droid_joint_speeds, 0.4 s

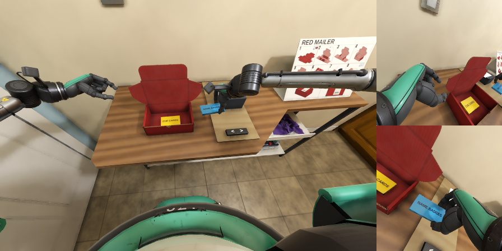R joints 106 60 -115 122 50 -59 73, 484 -176 937, 0 0 -100, 100 6 0, 29, tips 15 16 124, 15 75 126, 6 45 63, -10 43 56, -22 42 51. L joints 44 71 -48 91 -41 38 166, 542 254 996, 0 -82 -58, -98 12 -17, 18, tips 15 -23 125, 15 -70 126, 6 -44 75, -10 -40 66, -22 -39 59. Torso joints 282. Base. Head -6 49. Camera 114 -8 1327, 58 -6 -81, -10 -100 1

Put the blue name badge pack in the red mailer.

[-0.16, -0.74, 0.17, -0.25, -0.02, -0.33, 0.52, 0.86, 0.000, 0.000, 0.000, 0.000, 0.000, 0.000, 0.000, 0.000, 0.000, 0.000, 0.000, 0.000, 0.000, 0.000, 0.000, -0.01, -0.01, 0.00, -0.01, 0.00, 0.00, -0.01, 0.81, 0.000, 0.000, 0.000, 0.000, 0.000, 0.000, 0.000, 0.000, 0.000, 0.000, 0.000, 0.000, 0.000, 0.000, 0.000, 0.004, 0.000, 0.000, 0.000, 0.00, 0.00]
